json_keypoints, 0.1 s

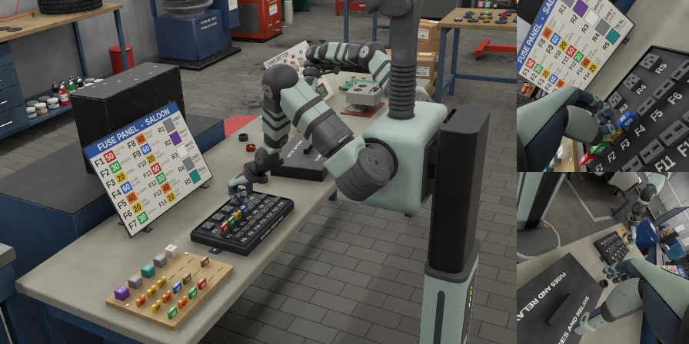R 519 -428 196, 0 0 -100, -14 99 1, 81, tips 13 -10 103, 18 89 104, 3 90 105, -11 90 102. L 509 80 75, 5 2 -100, -100 -3 -5, 9, tips 12 -27 103, 20 -49 105, 5 -49 104, -9 -36 48. Base. Camera -356 1321 920, 48 -75 -44, -86 -51 -6
{"right": {"points": [519.3, -428.6, 315.7, 526.1, -477.8, 195.5, 512.1, -378.1, 196.0], "thumb": [12.5, -10.3, 103.3], "index": [17.7, 89.0, 104.3], "middle": [3.3, 89.6, 105.3], "ring": [-10.5, 89.9, 102.2]}, "left": {"points": [503.7, 78.2, 194.4, 494.8, 79.9, 73.9, 524.1, 80.8, 75.3], "thumb": [12.4, -27.2, 103.5], "index": [19.7, -49.1, 105.0], "middle": [4.9, -49.2, 104.4], "ring": [-8.7, -36.0, 47.8]}, "base": [0.0, 0.0, 0.000]}

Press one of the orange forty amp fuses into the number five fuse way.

{"right": {"points": [519.7, -427.1, 315.7, 526.4, -476.5, 195.6, 512.4, -376.9, 195.9]}, "left": {"points": [501.1, 126.3, 203.0, 486.5, 127.6, 82.2, 526.9, 128.8, 84.0], "thumb": [12.4, -23.2, 104.5], "index": [19.7, -56.9, 105.2], "middle": [4.7, -55.3, 105.1], "ring": [-8.7, -34.0, 53.8]}, "base": [-0.1, 0.0, 0.000]}
